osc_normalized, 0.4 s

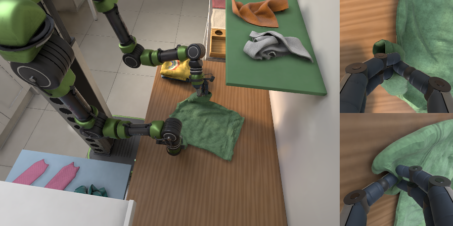R 467 -188 828, 13 46 -88, -2 89 46, 0, tips 0 -7 146, 12 7 146, -12 6 148. L 567 86 905, 40 -1 -92, -27 -96 -10, 0, tips 0 4 143, 12 -3 145, -12 -7 145. Base. Camera 478 -573 1766, -7 51 -86, 99 14 0

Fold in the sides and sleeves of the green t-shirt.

[0.000, 0.000, 0.000, 0.000, 0.000, 0.000, 1.00, 0.000, 0.000, 0.000, 0.000, 0.000, 0.000, 0.000, 0.000, 0.000, -0.051, -0.152, 0.010, 0.078, -0.026, 0.082, 1.00, 0.000, 0.000, 0.000, 0.000, 0.000, 0.000, 0.000, 0.000, 0.000, 0.000, 0.000, 0.000]
